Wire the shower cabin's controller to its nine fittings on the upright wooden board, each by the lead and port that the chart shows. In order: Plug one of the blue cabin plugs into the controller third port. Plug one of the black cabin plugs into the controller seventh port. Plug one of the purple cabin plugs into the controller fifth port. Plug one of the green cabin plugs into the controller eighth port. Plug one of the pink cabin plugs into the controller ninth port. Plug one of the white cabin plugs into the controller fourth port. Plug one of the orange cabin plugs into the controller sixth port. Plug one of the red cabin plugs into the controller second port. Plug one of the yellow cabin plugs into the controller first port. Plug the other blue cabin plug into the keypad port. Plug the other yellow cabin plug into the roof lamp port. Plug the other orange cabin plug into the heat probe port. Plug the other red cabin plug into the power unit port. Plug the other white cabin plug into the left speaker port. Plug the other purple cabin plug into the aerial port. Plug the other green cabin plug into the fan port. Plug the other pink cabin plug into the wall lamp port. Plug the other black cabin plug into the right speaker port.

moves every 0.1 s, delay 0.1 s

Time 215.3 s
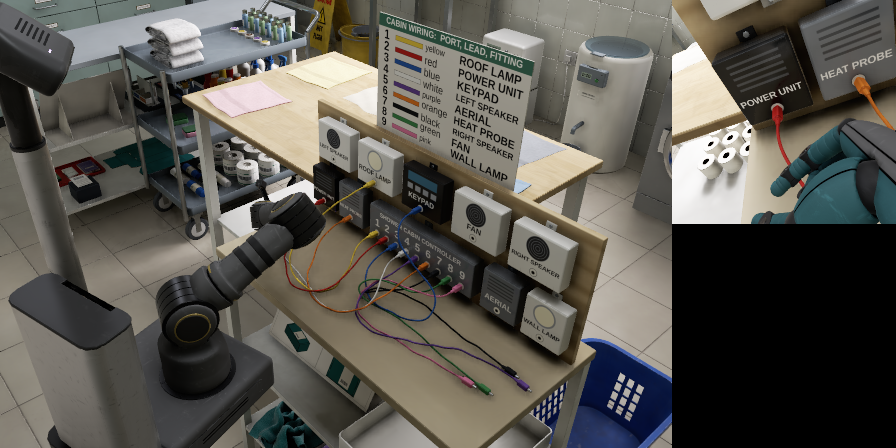C534 R465738617453547575588524540008t513525605i513554605m506537562e489673508

R481518487497473476500
R486528491498477480500
R492534496498484486500
R499534499499491492500
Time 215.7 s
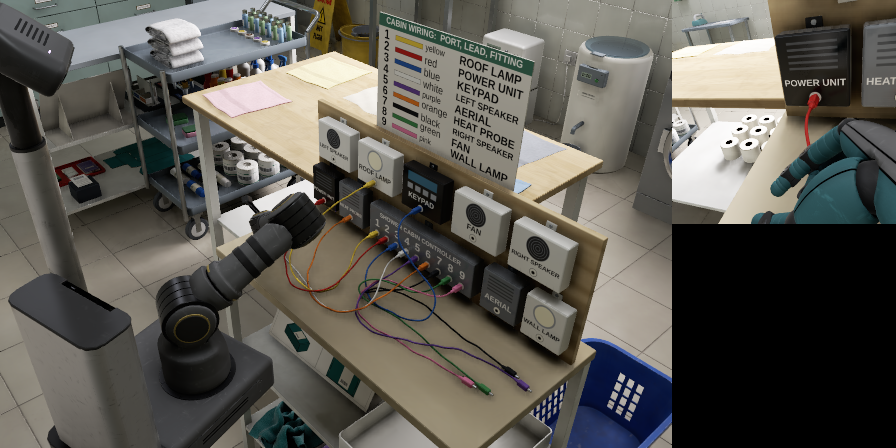C534 R459747612448563558575502566008t513525605i513554605m506537562e490674507

R501525501
R502515501
hold
hold
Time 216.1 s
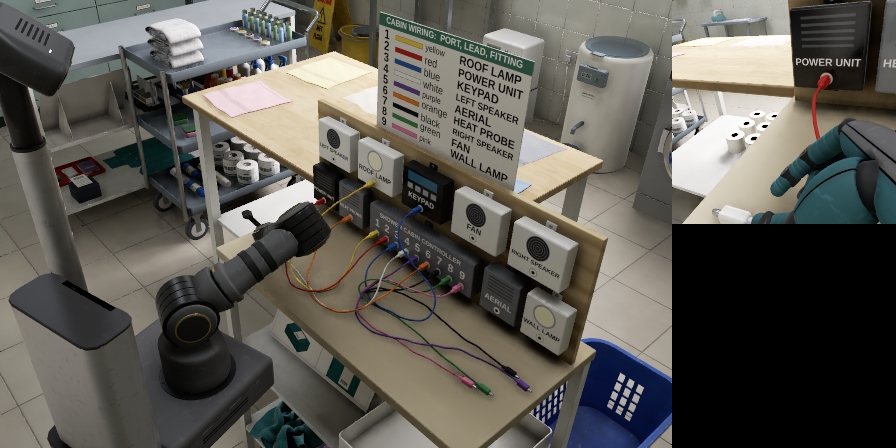C534 R459753613448564556573500568008t513525605i513554605m506537562e491679509

hold
hold
R496504506
R491508511
R488514515
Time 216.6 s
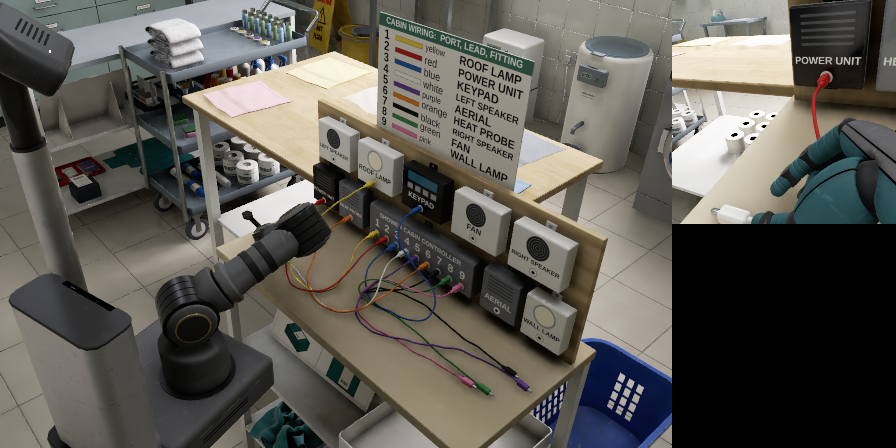C534 R459754613448564556573500568008t513525605i513554605m506537562e491680510

R488517514
R491516510
R494511507
R498506504
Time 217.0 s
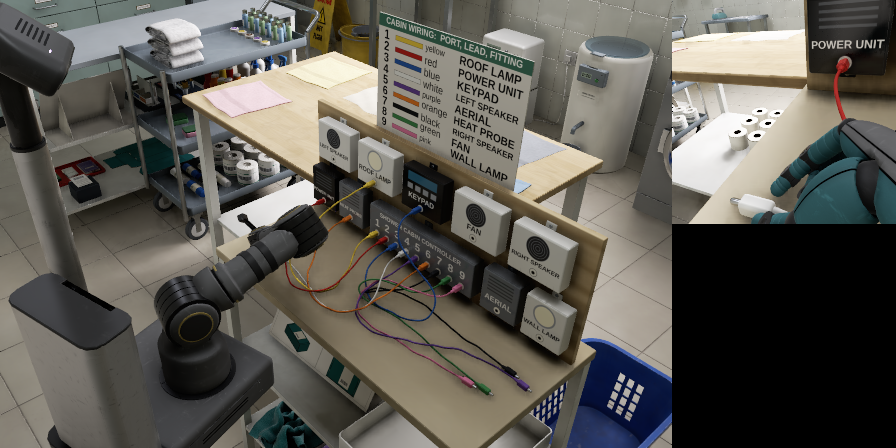C534 R455760618448564556573500568008t513525605i513554605m506537562e490685516

hold
R500501500
Rt499504499i500498500
Rt499506499i500496500
Rt499506500
